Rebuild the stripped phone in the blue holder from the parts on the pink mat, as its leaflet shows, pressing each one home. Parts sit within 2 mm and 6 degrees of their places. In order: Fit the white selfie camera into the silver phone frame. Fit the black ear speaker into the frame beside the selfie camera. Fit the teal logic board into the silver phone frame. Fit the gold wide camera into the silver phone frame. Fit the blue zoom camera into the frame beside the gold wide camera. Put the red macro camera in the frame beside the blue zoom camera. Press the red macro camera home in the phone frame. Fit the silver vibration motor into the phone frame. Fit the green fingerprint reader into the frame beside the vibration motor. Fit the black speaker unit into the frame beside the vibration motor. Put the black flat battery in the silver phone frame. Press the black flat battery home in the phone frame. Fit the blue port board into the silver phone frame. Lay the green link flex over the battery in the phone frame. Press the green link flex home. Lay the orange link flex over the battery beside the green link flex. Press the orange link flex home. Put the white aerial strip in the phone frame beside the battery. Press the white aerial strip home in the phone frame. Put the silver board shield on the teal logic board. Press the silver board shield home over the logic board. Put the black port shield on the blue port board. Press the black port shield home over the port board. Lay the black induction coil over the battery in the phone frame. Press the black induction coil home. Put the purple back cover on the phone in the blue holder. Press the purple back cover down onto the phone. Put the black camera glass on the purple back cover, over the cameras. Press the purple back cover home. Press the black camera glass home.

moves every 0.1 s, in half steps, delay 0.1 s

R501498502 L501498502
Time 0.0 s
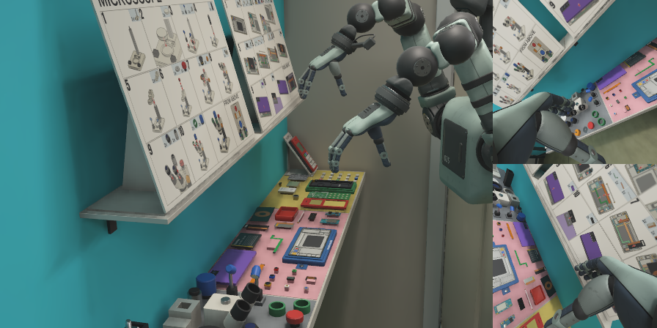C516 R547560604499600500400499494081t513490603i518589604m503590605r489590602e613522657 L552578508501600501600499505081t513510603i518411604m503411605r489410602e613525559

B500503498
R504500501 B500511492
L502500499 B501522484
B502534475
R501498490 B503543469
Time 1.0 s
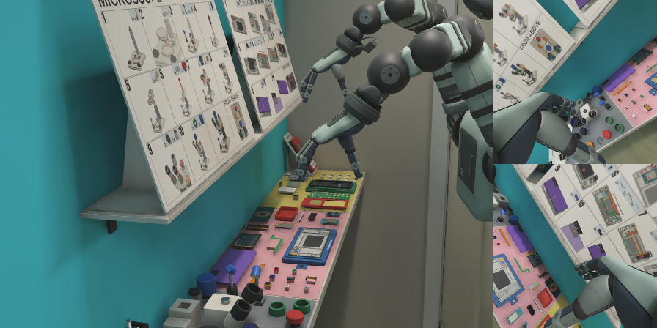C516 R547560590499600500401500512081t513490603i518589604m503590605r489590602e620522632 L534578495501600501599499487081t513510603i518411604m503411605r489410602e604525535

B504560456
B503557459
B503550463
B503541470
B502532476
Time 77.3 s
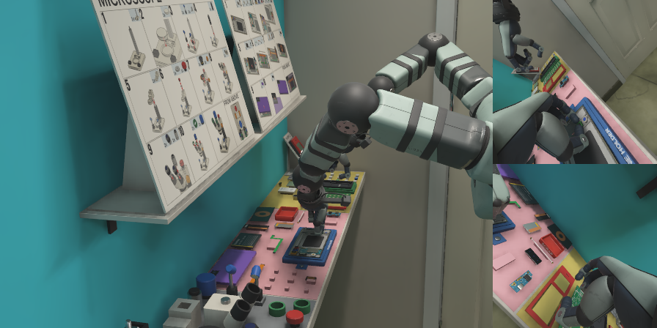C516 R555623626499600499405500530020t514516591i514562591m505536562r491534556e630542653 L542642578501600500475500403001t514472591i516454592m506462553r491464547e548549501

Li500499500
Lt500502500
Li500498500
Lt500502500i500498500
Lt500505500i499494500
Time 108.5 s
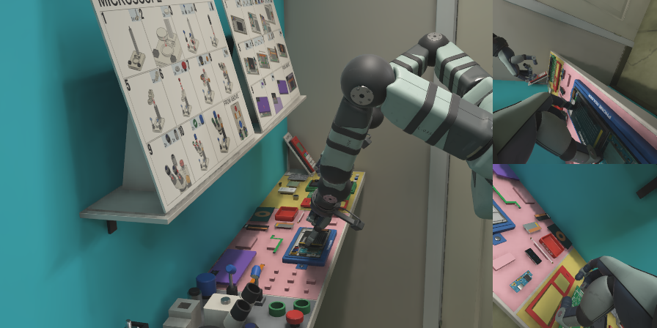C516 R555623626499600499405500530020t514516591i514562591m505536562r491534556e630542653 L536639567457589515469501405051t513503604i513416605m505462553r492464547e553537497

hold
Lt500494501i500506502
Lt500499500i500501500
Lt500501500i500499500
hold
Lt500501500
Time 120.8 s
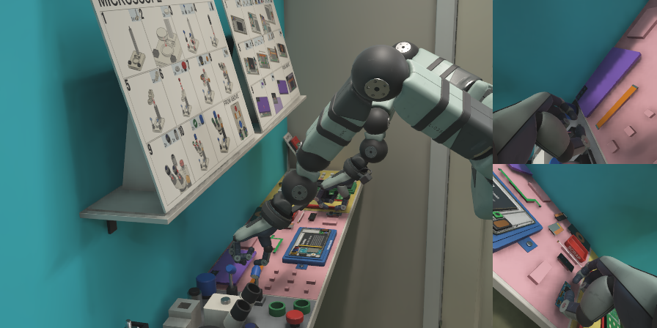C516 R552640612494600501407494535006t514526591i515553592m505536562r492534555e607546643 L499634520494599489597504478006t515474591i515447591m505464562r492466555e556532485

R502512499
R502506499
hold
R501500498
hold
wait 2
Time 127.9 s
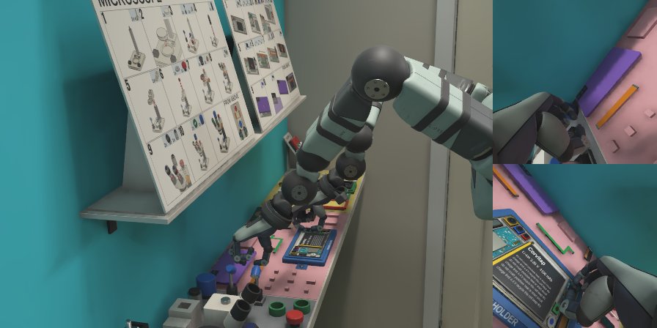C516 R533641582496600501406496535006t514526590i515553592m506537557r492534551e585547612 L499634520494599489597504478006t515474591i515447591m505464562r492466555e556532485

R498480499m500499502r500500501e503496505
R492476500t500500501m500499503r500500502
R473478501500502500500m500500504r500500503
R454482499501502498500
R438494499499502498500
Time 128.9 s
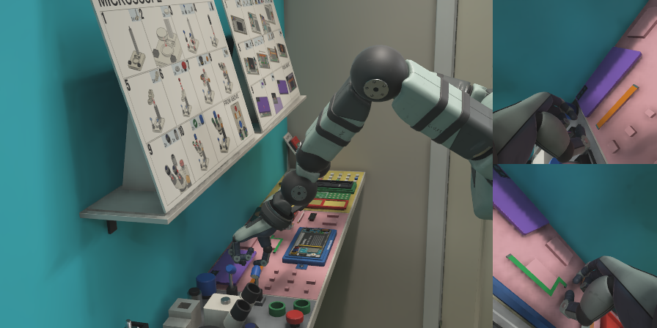C516 R513640582499600500408499538006t514526591i515553592m506537562r492534555e581552606 L499634520494599489597503478006t515474591i515447591m505464562r492466555e556532485

R498516499
R502510501
hold
hold
hold
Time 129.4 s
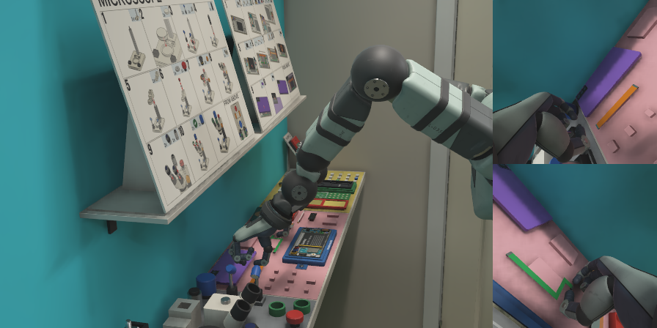C516 R512644582499600500408499538006t514526591i515553592m506537562r492534555e580555605 L499634520494599489597504478006t515474591i515447591m505464562r492466555e556532485

Rt500503500i500496500
Rt500504500i501495500
Rt500504500i501495500
Rt500503500i501495500
Rt500502500i500495500
Rt500503500i500495500
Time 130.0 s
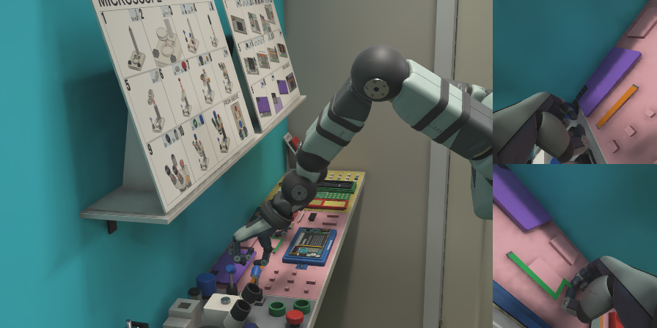C516 R512644582499600500408499538000t514530591i516546592m506537562r492534555e580555605 L499634520494599489597504478006t515474591i515447591m505464562r492466555e556532485

Rt500504499i500496499
Rt500501499i500498499
Rt501503497i501496497m500500499r500500499
Rt501505496i501494495m500500497r500500497
R502498501i501494496
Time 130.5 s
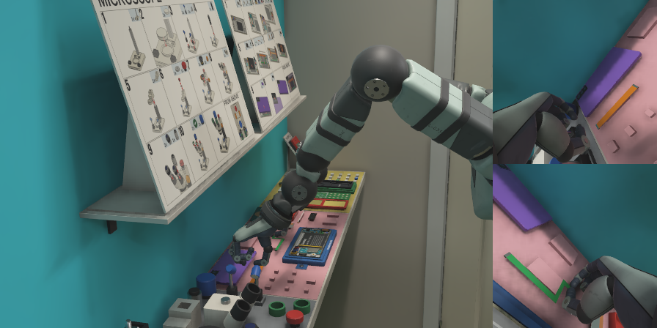C516 R512644582499600500408499538000t514530591i516545592m506537561r492534555e580555605 L499634520494599489597504478006t515474591i515447591m505464562r492466555e556532485

R502494501t501507497m500500497
R506486500m500500497r500500498
R511476499r500500498
R525470499
R545468496502500499500m500500498r500500498
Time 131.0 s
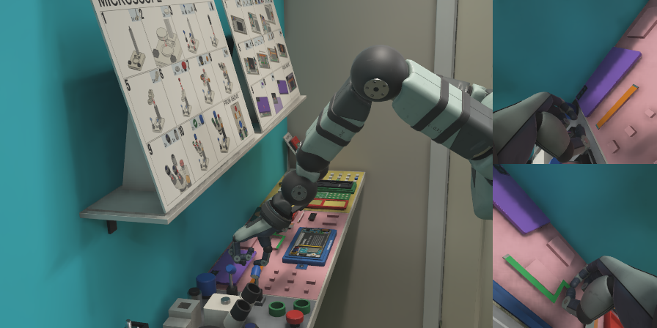C516 R515640581499600500408499538000t514530591i516544592m506537557r492534551e581551606 L499634520494599489597503478006t515474591i515447591m505464562r492466555e556532485

R566470494505500497500e515470513
R584476491505500497500e515472513
R586488489504500499500m500500498r500501498
R577500493504502499500
R557512496
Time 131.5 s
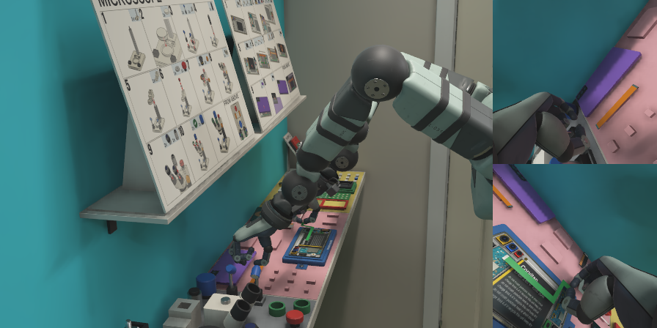C516 R532635580500600504408498538000t514530591i516544592m506537554r492535548e584545608 L499634520494599489597504478006t515474591i515447591m505464562r492466555e556532485

R535518495502500499500
R517516499m500501499r500501499
R506506500501500498500
hold
hold
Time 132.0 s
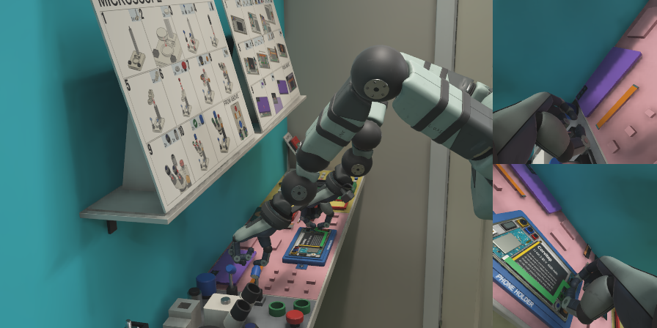C516 R538638579501600505408499539000t514530591i516544592m506538553r492536547e584545607 L499634520494599489597503478006t515474591i515447591m505464562r492466555e556532485

hold
R501502502500502494500
R499502502499506487500
R499502502499508483500
R499502502499506483500
R501506502
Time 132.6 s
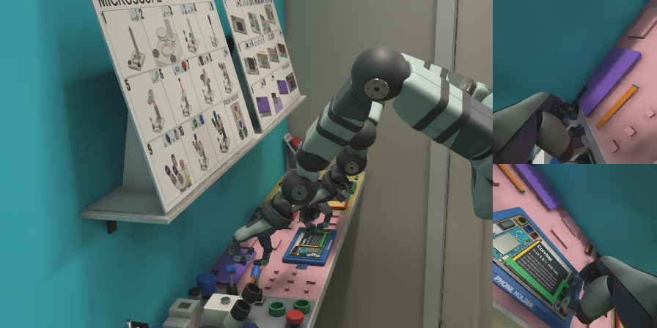C516 R538639579509599505409506542000t514530591i516544592m506538553r492536547e584545606 L499634520494599489597504478006t515474591i515447591m505464562r492466555e556532485

R502508501
R502506501
R502504501
hold
hold
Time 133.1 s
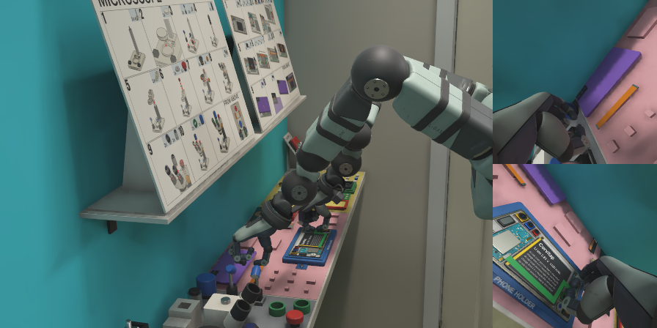C516 R538641579513599504410510543000t514530591i516544592m506538553r492536547e583547606 L499634520494599489597504478006t515474591i515447591m505464562r492466555e556532485

R504500501
hold
hold
hold
Rt501504498i501497499
Rt499500500i500499500
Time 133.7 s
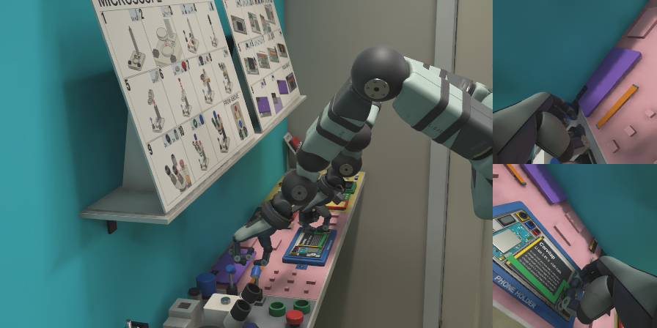C516 R538641579513599504410510543000t514530591i516544592m506538553r492536547e583547606 L499634520494599489597504478006t515474591i515447591m505464562r492466555e556532485

Rt500499500i500501500
hold
Rt500498500i499502500
Rt500498500i499502500
Rt500495500i499507500
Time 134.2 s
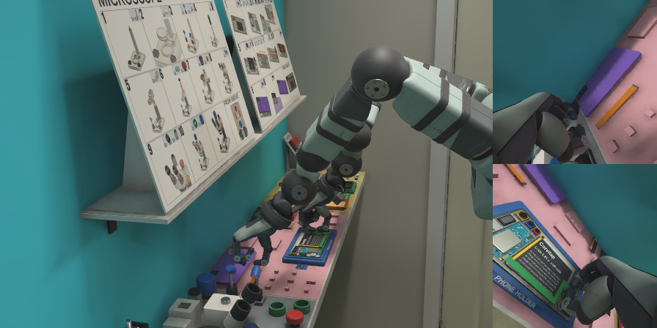C516 R538641579513599504410510543000t514529591i516545592m506538553r492536547e583547606 L499634520494599489597504478006t515474591i515447591m505464562r492466555e556532485

Ri499509500m500499504r500499504
Rt500498500i499509500m500500505
Ri499507500m500500505r500499504
R502496501m499500505r500499504
R502492501m499499504r500499504
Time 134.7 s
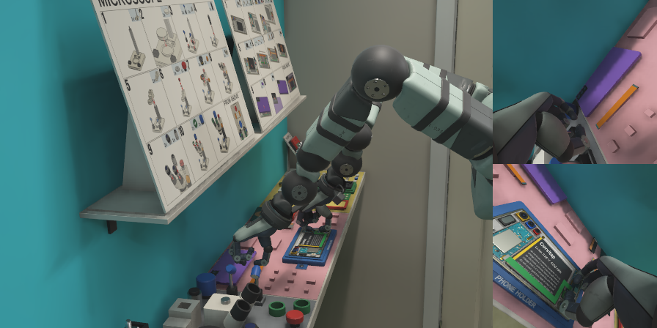C516 R538641579513599504410510543008t514525591i515554591m506538557r492535551e583547606 L499634520494599489597504478006t515474591i515447591m505464562r492466555e556532485

R501490496499500504500m500499504
R502490484498498508500i500498501r500500502
R505492468498496516500i500496500m500500501r500500501
R507494454499494525500
R507498454499494525500
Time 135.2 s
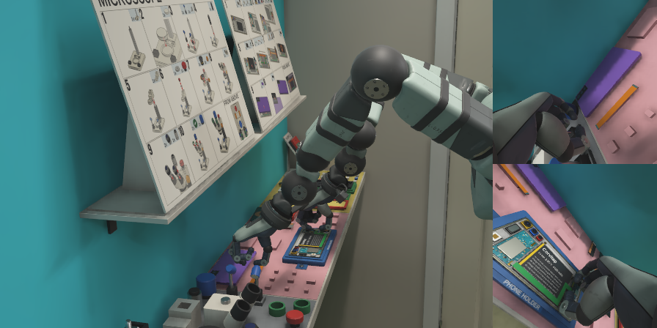C516 R538639576507600503409505541008t514525591i514555592m505536562r492534555e583545604 L499634520494599489597503478006t515474591i515447591m505464562r492466555e556532485

R505502462498496520500i500499500
R504502478497498512500e493514488
hold
R502500501499500502500
hold
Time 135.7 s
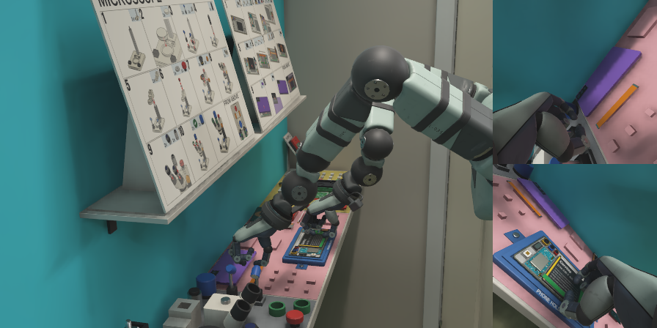C516 R539639568493600502408493538007t514526591i515553592m505536562r492534555e581547598 L499634519494599490597503478006t515474591i515447591m505464562r492466555e556532485

hold
R501496502500494500500
R501496504500488500500
R500500506502486501500
R501504504502490501500
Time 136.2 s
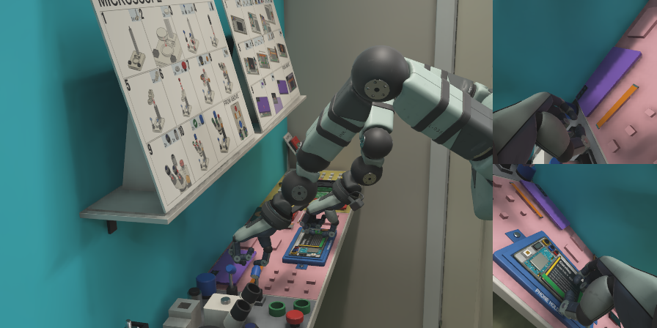C516 R538639568492600502406492534007t514526591i515553592m505536562r492534555e582546600 L499634519494599490597504478006t515474591i515447591m505464562r492466555e556532485

R500504500500494500500
hold
R502498501
hold
hold
R504502501
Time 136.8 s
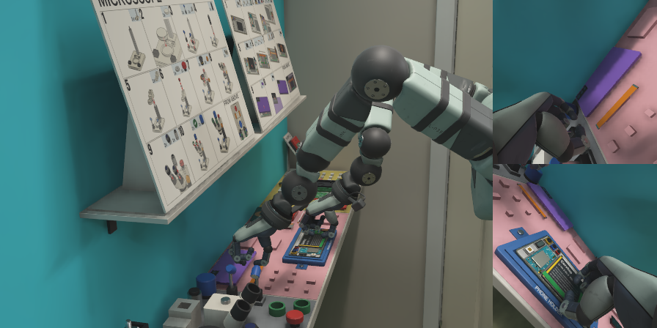C516 R538640568492600502405492530007t514526591i515553592m505536562r492534555e582547601 L499634520494599489597504478006t515474591i515447591m505464562r492466555e556532485

R504506501
R502508501
R502506501501500498500
hold
hold
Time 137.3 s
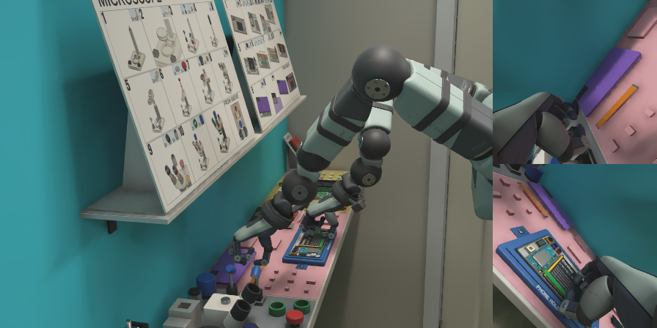C516 R538640568493600502405492530006t514526590i515553592m505537562r492534555e582547601 L499634519494599490597504478006t515474591i515447591m505464562r492466555e556532485

Rt501499501
R504504499
R505504497
R505504495t501498501
hold
Rt501497502
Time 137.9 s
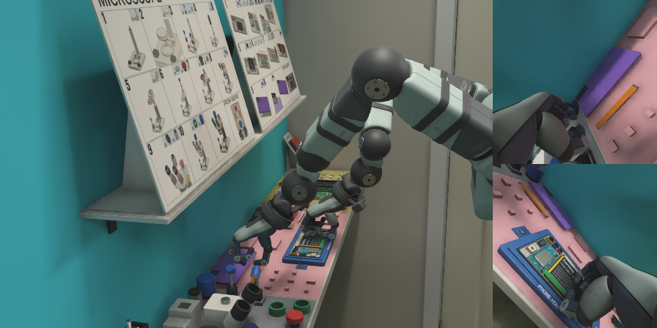C516 R538641568493600502405493530005t514527589i515553592m505536562r492534555e582547600 L499634520494599489597504478006t515474591i515447591m505464562r492466555e556532485

R502496499
R504490499500502500500
R504488501499506502500t501497502
R504490501499510502500t499500500
R502496501498510499500
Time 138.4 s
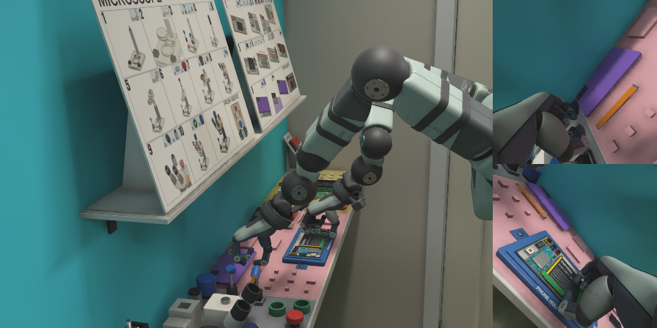C516 R539639568493600502406492532008t515524591i515553592m505537562r492534555e582546600 L499634520494599489597503478006t515474591i515447591m505464562r492466555e556532485

R501500502500510500500
R503502503t500501499
hold
hold
hold
R502504501498502499500
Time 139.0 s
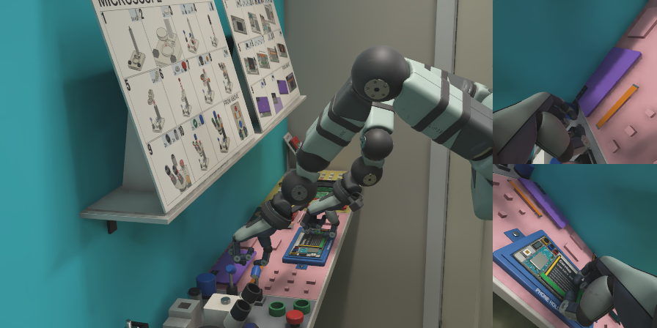C516 R539639568493600502408492537007t514525590i515553592m505536562r492534555e582546598 L499634519494599489597504478006t515474591i515447591m505464562r492466555e556532485

R502508501
R502510501
R502510501
R502512501t500500501
R502516501
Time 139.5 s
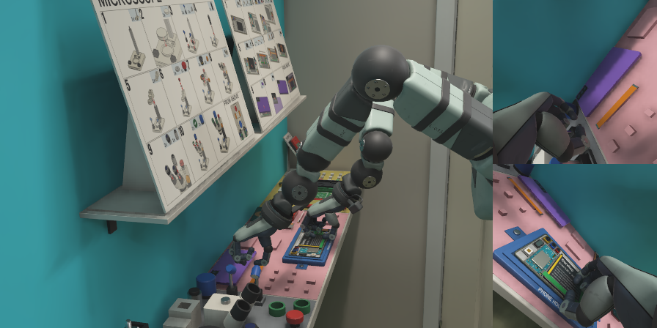C516 R539641568493600502408493538006t514526589i515553591m505536562r492534555e581548598 L499633519494599490597504478006t515474591i515447591m505464562r492466555e556532485

hold
R502512501500500500500i500500501
R501506502t501499503
R501498502i500501501
R502492501t501498504
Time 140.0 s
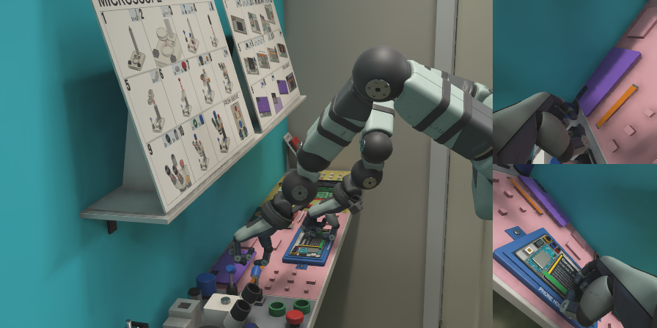C516 R539641568493600502408493538006t514526589i515553591m505537562r492534555e581548598 L499634519494599489597504478006t515474591i515447591m505464562r492466555e556532485

R502490501
R502492501
hold
Rt500501499
Rt500501498
hold
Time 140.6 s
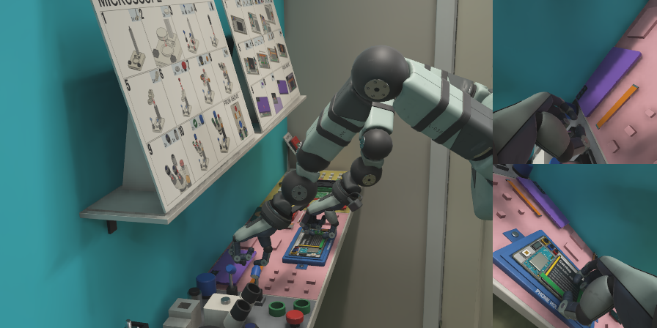C516 R538639568493600502408493538008t515525592i515554592m505537562r492534555e581547598 L499634519494599489597504478006t515474591i515447591m505464562r492466555e556532485

R504502501
R504506499
R504512499
R502514501
R502516501
R501520502t500499501
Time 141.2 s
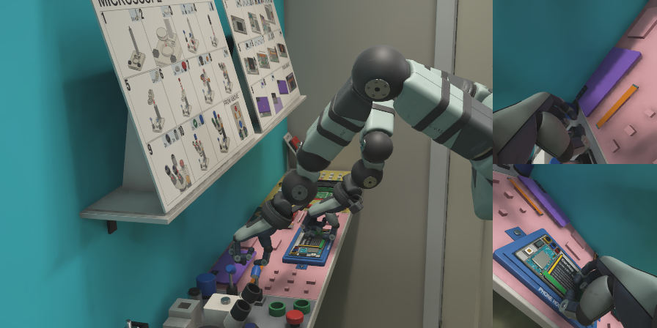C516 R539641568493600502408493538006t515526589i515554592m505537562r492534555e581548597 L499633519494599490597504478006t515474591i515447591m505464562r492466555e556532485

Ri500499500
R501516502
R501506502t500501502i500497500
R501496502t501506500i501493498m500500498r500500498
R501490502t501510497i502490495m500500497
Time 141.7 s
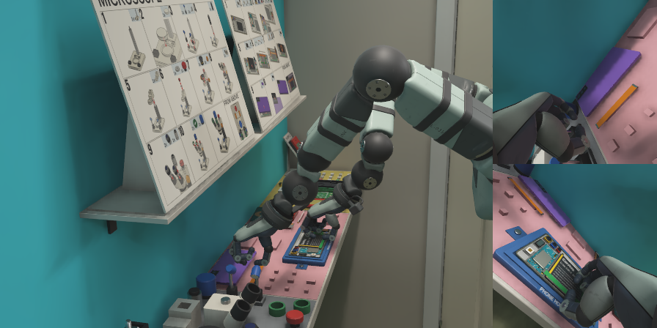C516 R539641568493600502408493538005t515526589i515552591m505537562r492534555e581548597 L499634519494599489597504478006t515474591i515447591m505464562r492466555e556532485

R502488501t500498502i500503501m500500501r500500501
R504490499i499506503m500500502
Rt499493503
hold
hold
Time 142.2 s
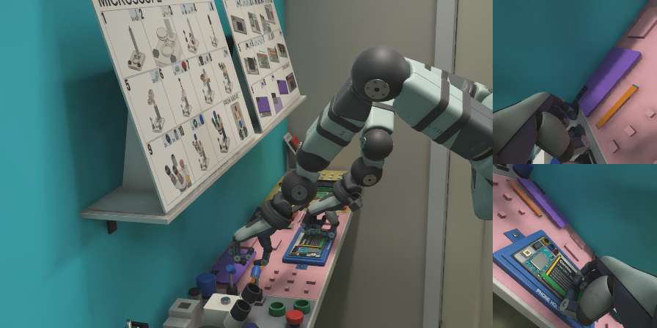C516 R539639568493600502408493538005t515526590i515552591m505536562r492534556e582546597 L499634520494599489597504478006t515474591i515447591m505464562r492466555e556532485

R504494516e502500521
R508490531e507498535
R512492553
R515494571
R516496575
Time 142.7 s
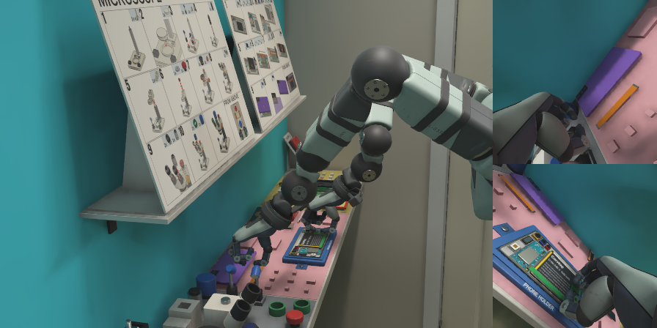C516 R540638576493600502408493538007t514525590i515553592m505537562r492534556e584545607 L499634519494599490597504478006t515474591i515447591m505464562r492466555e556532485

R515500573
R511502555
R509502534
R506502516
hold
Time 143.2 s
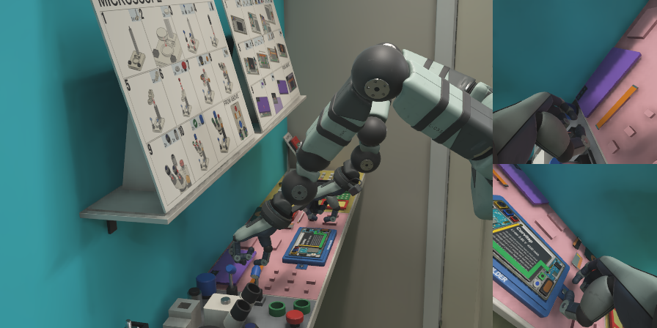C516 R542638590493600502408493538007t514525590i515553592m505537562r492534556e589544618 L499634520494599489597504478006t515474591i515447591m505464562r492466555e556532485

hold
hold
R502490494
R498480485
R495478467501498502500
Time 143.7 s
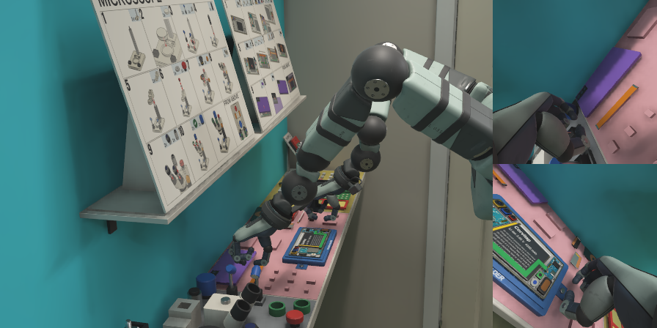C516 R542637589493600502408493538007t514525590i515553592m505537562r492534556e589543618 L499634520494599489597503478006t515474591i515447591m505464562r492466555e556532485

R491484452
R487492436501500504500e475508443
R485500427
R488510434501500502500
R492516448501500502500
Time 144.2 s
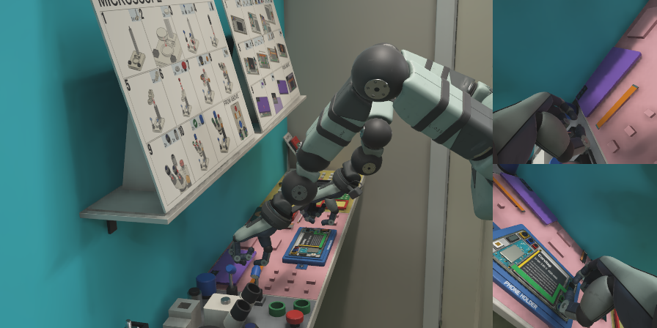C516 R538636573490599503408490538007t514525590i515553592m505537562r492534556e584544603 L499634519494599489597503478006t515474591i515447591m505464562r492466555e556532485

R497518466
R499516483
hold
R502502499
hold
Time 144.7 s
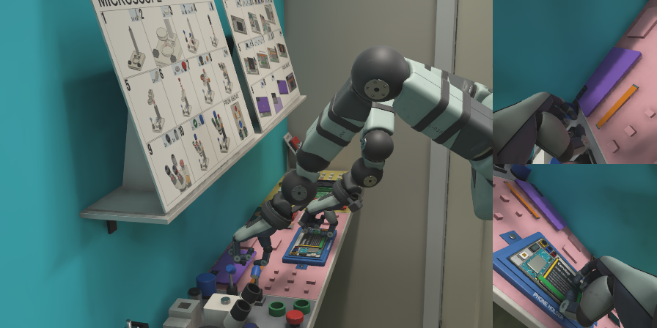C516 R537639568490599503408489538007t514525590i515553592m505537562r492534556e581547597 L499634520494599489597503478006t515474591i515447591m505464562r492466555e556532485

hold
R504504501
R504510501
R504512501
R501512502
R501514502
